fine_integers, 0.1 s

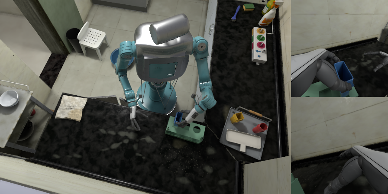R 492 -174 135, 58 66 -47, 81 -55 23, 96, tips 15 -12 123, 21 106 124, 4 106 125. L 510 67 242, -24 -58 -78, -93 38 0, 64, tips 15 -5 125, 21 -84 125, 4 -84 125. Base. Camera 884 -172 1449, -41 2 -91, 8 100 -1
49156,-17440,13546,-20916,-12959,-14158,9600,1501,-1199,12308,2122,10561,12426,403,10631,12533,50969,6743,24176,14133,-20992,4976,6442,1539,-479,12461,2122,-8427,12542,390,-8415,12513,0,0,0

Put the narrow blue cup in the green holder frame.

49151,-17438,13536,-20917,-12962,-14155,9600,1500,-1198,12308,2123,10560,12426,403,10630,12534,51000,6728,23837,14077,-20971,4978,4992,1544,-1674,12465,2103,-7703,12511,396,-8005,12486,-3,-26,-1
